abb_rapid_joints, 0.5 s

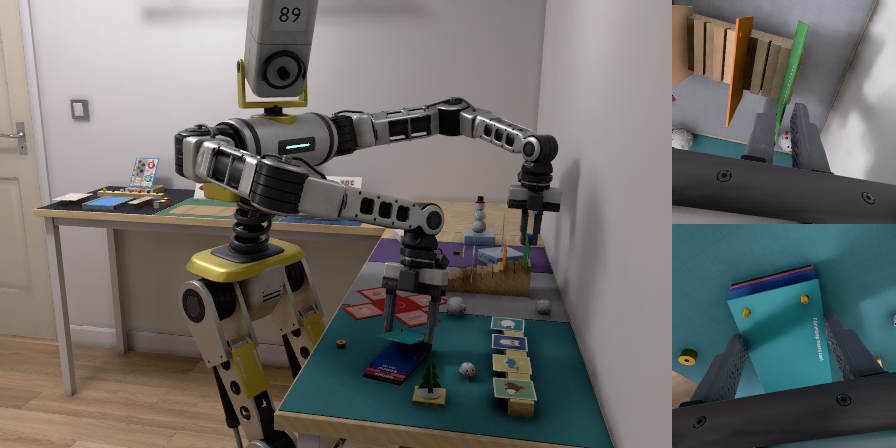R joints 86 17 -105 84 -101 87 -32, 473 -96 44, 5 -27 -96, 98 20 0, 69. L joints 105 50 -115 76 104 -80 -40, 512 342 134, -3 -2 -100, 89 46 -4, 14. Torso joints 398. Base. Camera 1053 -1014 512, -62 75 -24, 77 63 0
T_ROB_R: MoveAbsJ [86.2,16.6,-104.8,84.0,-100.8,87.3,-32.0], vmax, fine, tool0;
T_ROB_R: g_MoveTo 69.1;
T_ROB_L: MoveAbsJ [104.6,49.9,-115.1,76.1,104.3,-80.4,-40.1], vmax, fine, tool0;
T_ROB_L: g_MoveTo 14.0;
Set_torso [398.3];
Set_base [0.0,0.0,0.0];

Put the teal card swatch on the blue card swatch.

T_ROB_R: MoveAbsJ [83.4,21.7,-102.3,85.0,-99.3,80.8,-36.0], vmax, fine, tool0;
T_ROB_R: g_MoveTo 61.0;
T_ROB_L: MoveAbsJ [103.9,50.0,-115.2,76.4,104.0,-79.8,-39.9], vmax, fine, tool0;
Set_base [-0.2,0.0,0.0];
